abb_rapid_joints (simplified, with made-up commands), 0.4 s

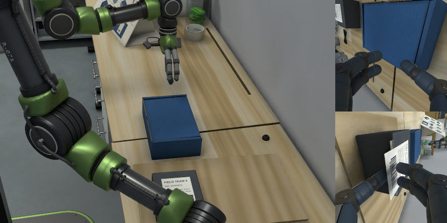R joints 40 13 65 21 -93 -128, 439 -333 87, 6 91 -41, 3 40 91, 11, tips 0 -13 146, 12 15 147, -12 15 147. L joints 7 11 87 6 -98 -99, 523 165 146, -4 -72 -70, 3 70 -72, 26, tips 0 22 145, 12 -21 147, -12 -21 147. Torso joints 716. Base. Camera 224 -1031 922, 19 78 -60, 98 -21 3
T_ROB_R: MoveAbsJ [39.7,13.3,64.5,20.9,-93.5,-127.6], v10, fine, tool0;
T_ROB_R: g_MoveTo 11.4;
T_ROB_R: Set_thumb [0.0,-13.1,145.8];
T_ROB_R: Set_index [11.5,15.4,146.8];
T_ROB_R: Set_middle [-11.5,15.5,146.5];
T_ROB_L: MoveAbsJ [7.1,10.6,86.7,5.7,-98.3,-99.1], v10, fine, tool0;
T_ROB_L: g_MoveTo 26.1;
T_ROB_L: Set_thumb [0.0,22.1,145.5];
T_ROB_L: Set_index [11.5,-21.1,146.9];
T_ROB_L: Set_middle [-11.5,-21.1,146.7];
Set_torso [716.4];
Set_base [0.0,0.0,0.0];

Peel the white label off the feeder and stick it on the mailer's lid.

T_ROB_R: MoveAbsJ [40.0,13.5,64.3,20.9,-93.6,-127.8], v10, fine, tool0;
T_ROB_R: g_MoveTo 0.0;
T_ROB_R: Set_thumb [0.0,-5.7,145.8];
T_ROB_R: Set_index [11.5,6.5,146.9];
T_ROB_R: Set_middle [-11.5,7.6,146.6];
T_ROB_L: Set_thumb [0.0,22.7,145.3];
T_ROB_L: Set_index [11.5,-21.6,146.2];
T_ROB_L: Set_middle [-11.5,-20.9,146.2];
